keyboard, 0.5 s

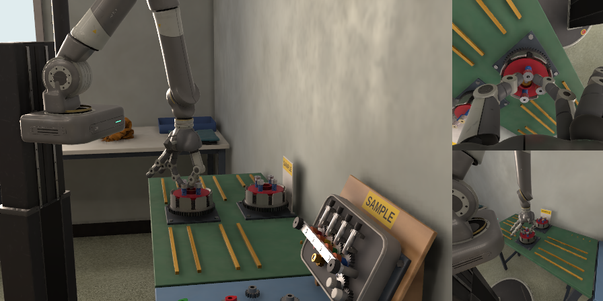R -134 470 1663, 0 100 0, -85 0 53, 17, tips 0 -21 176, 30 124 158, 0 20 179, -30 124 157. Base. Camera 594, 0 22 98, 100 1 0

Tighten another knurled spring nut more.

> d1 e57 x17 thumb 0 15 -6 index 0 -15 12 middle 0 -20 -10 ring 0 -14 11
